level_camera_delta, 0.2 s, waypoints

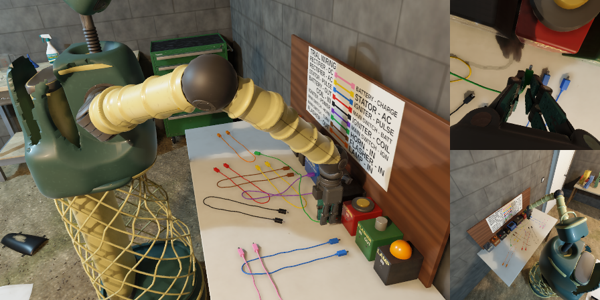R 268 782 833, 0 100 1, 16 1 -99, 13. Base. Camera 850, -4 51 86, 100 9 0

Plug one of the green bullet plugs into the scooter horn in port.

R519506494499500499487 B500500500
